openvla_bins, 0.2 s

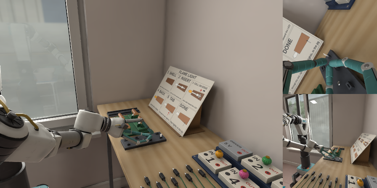R 38 186 842, 84 30 45, -40 91 15, 3, tips 0 -14 200, 5 2 197, -5 2 197. Base. Camera 492, 0 -95 -33

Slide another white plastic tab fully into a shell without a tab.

120 105 127 128 128 128 0 128 128 128 128 128 128 128 128 128 128 128 128
